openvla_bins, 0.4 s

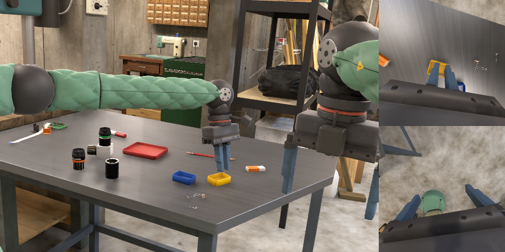R 204 105 548, -7 96 26, 82 20 -54, 110. L 98 118 1067, 8 99 8, -74 11 -66, 15. Camera 1260, 7 -96 -26

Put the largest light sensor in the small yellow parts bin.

128 128 128 128 128 128 255 123 134 136 125 138 127 32
